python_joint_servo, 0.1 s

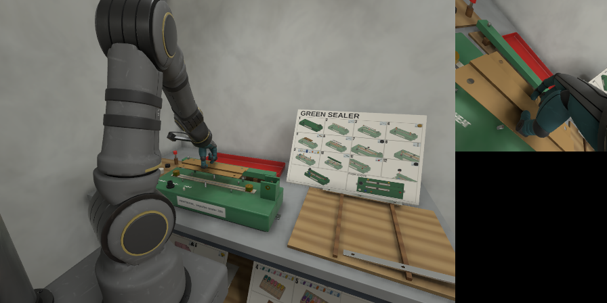R joints 24 8 44 124 -51 22 62, 470 114 124, 0 -1 -100, 100 -1 0, 14, tips 14 20 91, 15 57 92, 6 37 54. Torso joints 557. Base. Camera -137 -264 437, 84 43 -34, 44 -90 -3
arm.servo_j([0.410, 0.143, 0.768, 2.160, -0.891, 0.391, 1.080])
arm.gripper.move(0.014)
arm.move_thumb(0.014, 0.020, 0.091)
arm.move_index(0.015, 0.057, 0.092)
arm.move_middle(0.006, 0.037, 0.054)
torso.move(0.557)
base.move(0.000, 0.000, 0.000)

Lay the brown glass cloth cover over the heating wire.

arm.servo_j([0.268, 0.237, 0.675, 2.173, -1.194, 0.389, 1.402])
arm.gripper.move(0.000)
arm.move_thumb(0.014, 0.023, 0.089)
arm.move_index(0.015, 0.053, 0.090)
arm.move_middle(0.006, 0.037, 0.055)
